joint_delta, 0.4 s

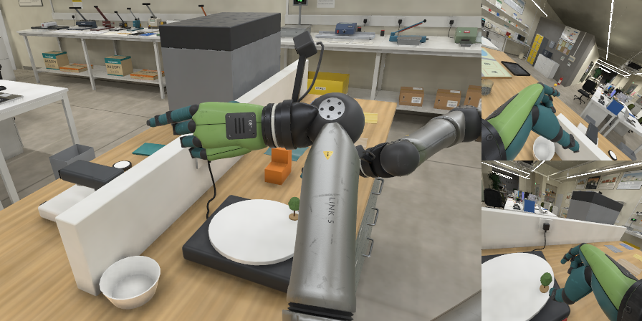R joints 77 10 -87 106 16 -90 115, 556 120 1062, 42 35 -84, 90 -28 33, 38, tips 15 10 124, 16 83 125, 6 44 74, -10 40 66, -21 39 60. L joints 38 64 -3 129 16 -94 116, 523 455 1325, 94 -1 -34, -9 -97 -21, 72, tips 15 12 123, 15 -105 124, 6 -44 75, -10 -40 66, -22 -39 60. Camera 60 713 1523, 71 -54 -46, -62 -78 -4

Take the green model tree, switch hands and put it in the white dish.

R479481488454476530504487t500507499i500493500m500500499r500500499l500500499 L500500500500500500500499t500500500i500500500m500501500r500500500l500500500
